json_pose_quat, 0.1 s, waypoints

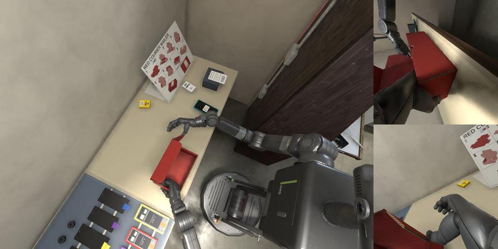R 585 -134 983, 29 89 -36, 95 -31 0, 57, tips 14 12 124, 21 84 125, 4 85 125, -12 85 121, -27 88 110. L 524 133 900, 83 9 -56, -6 100 7, 4, tips 14 -38 123, 20 -57 124, 4 -57 124, -13 -57 121, -27 -56 109. Base. Camera 411 136 1873, 14 -36 -92, -91 -40 2
{"right": {"position": [0.585, -0.134, 0.983], "rotation": [0.332, -0.667, -0.483, -0.460], "gripper": 0.057, "thumb": [0.014, 0.012, 0.124], "index": [0.021, 0.084, 0.125], "middle": [0.004, 0.085, 0.125], "ring": [-0.012, 0.085, 0.121], "little": [-0.027, 0.088, 0.110]}, "left": {"position": [0.524, 0.133, 0.900], "rotation": [0.469, -0.009, 0.882, 0.043], "gripper": 0.004, "thumb": [0.014, -0.038, 0.123], "index": [0.020, -0.057, 0.124], "middle": [0.004, -0.057, 0.124], "ring": [-0.013, -0.057, 0.121], "little": [-0.027, -0.056, 0.109]}, "base": [0.000, 0.000, 0.000]}

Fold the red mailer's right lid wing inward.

{"right": {"position": [0.569, -0.114, 0.999], "rotation": [0.322, -0.672, -0.516, -0.422], "gripper": 0.061, "thumb": [0.015, 0.009, 0.124], "index": [0.021, 0.083, 0.125], "middle": [0.004, 0.083, 0.125], "ring": [-0.012, 0.084, 0.121]}, "left": {"position": [0.524, 0.135, 0.893], "rotation": [0.459, -0.013, 0.887, 0.049], "gripper": 0.000, "thumb": [0.021, -0.069, 0.107], "index": [0.020, -0.041, 0.118], "middle": [0.005, -0.050, 0.121], "ring": [-0.012, -0.051, 0.119], "little": [-0.027, -0.057, 0.109]}}
